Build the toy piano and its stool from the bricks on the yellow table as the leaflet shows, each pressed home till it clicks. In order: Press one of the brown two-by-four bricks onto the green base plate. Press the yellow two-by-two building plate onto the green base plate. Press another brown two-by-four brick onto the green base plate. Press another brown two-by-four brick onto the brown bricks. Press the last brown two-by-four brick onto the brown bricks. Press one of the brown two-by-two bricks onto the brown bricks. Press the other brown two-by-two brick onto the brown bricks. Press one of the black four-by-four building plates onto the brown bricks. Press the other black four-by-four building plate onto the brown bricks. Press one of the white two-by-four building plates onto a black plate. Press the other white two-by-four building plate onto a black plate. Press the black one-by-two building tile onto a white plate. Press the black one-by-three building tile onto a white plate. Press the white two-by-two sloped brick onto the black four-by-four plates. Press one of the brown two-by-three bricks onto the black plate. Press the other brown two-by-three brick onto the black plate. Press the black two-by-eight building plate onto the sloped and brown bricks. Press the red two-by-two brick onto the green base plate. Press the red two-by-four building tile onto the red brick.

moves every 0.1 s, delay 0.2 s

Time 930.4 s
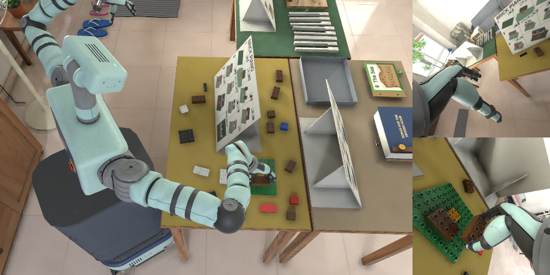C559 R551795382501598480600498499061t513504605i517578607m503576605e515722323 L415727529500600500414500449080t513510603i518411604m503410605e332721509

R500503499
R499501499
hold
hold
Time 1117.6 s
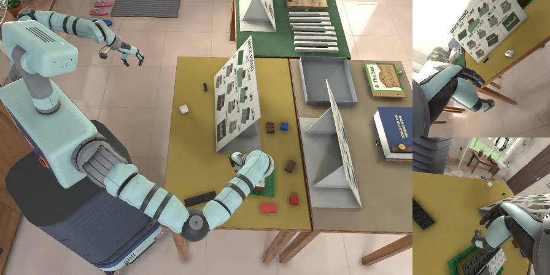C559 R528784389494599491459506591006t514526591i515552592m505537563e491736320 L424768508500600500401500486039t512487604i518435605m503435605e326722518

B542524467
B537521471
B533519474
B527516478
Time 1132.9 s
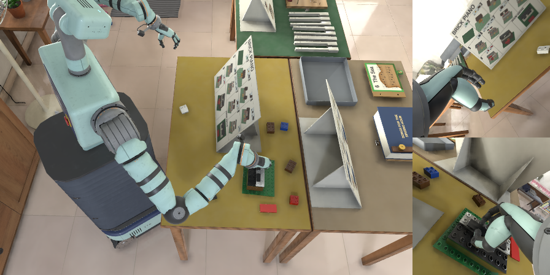C559 R552797399497597525599507486005t515525591i516550591m506537558e475763341 L458767532500600500400500505039t512487604i518435605m503435605e367722564

R499496500499499500500t500497500i500503499
R499493500497498500500t499496500i499505500m500500501
R500493501496497500500t499498500m500500503
R500493501497497500500t500503500i500497500m500500505
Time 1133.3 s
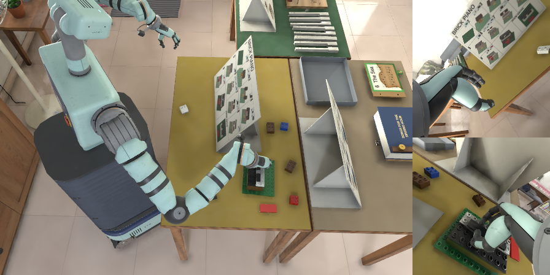C559 R552797399497597524599507486007t515524591i516551592m506537558e475763341 L458767532500600500400500505039t512487604i518435605m503435605e367722564

R500495500t500505500i500495500
R499496500
R499499500t500504500i500495500
R499502500i500495500
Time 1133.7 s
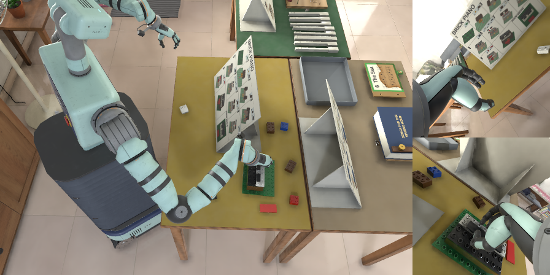C559 R552795399496598520599506490009t514523591i515553592m506536561e477761341 L458767532500600500400500505039t512487604i518435605m503435605e367722564

R499502500i501495500
R499502500t500502500i501495500
R499503500t500503500i501496500
R499505500t500504500i500497500
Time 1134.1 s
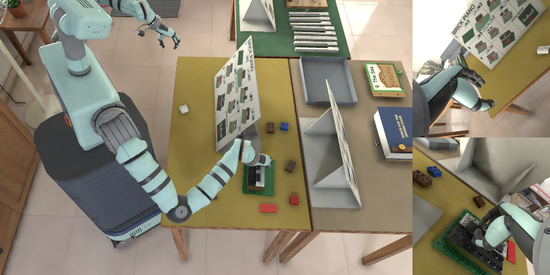C559 R552795399496598520599506490001t515528591i515547592m506536563e477762341 L458767532500600500400500505039t512487604i518435605m503435605e367722564

R499506499t500504500
R499507499t500503501
Rt500503500
R500506499t500503501
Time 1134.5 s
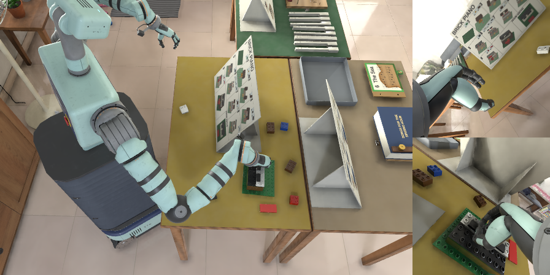C559 R552797399496598520599506490000t515532590i516542591m506537563e477762342 L457767532500600500400500505039t512487604i518435605m503435605e367722564

hold
Rt500503501
hold
hold
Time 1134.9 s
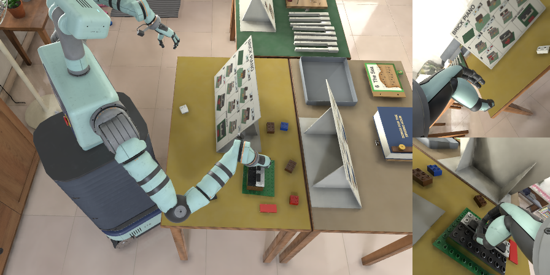C559 R552797399496598520599506490000t515533590i516542591m506537563e477762342 L457767532500600500400500505039t512487604i518435605m503435605e367722564

R500501499
R500498499t500497501i499506501
R500494499t500491500i499510500
R499490499t500490500i499509500
R498484499t500495500
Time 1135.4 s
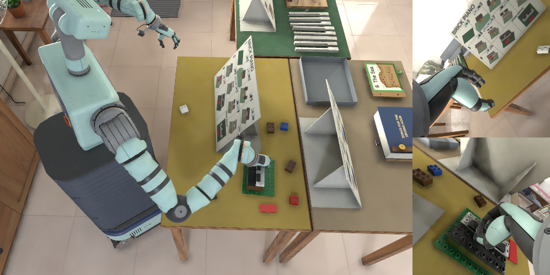C559 R552797399496598520599506490000t515533591i516544592m506537563e477762342 L458768532500600500400500505039t512487604i518435605m503435605e367722564

R498480500
R499486500t500501500
hold
hold
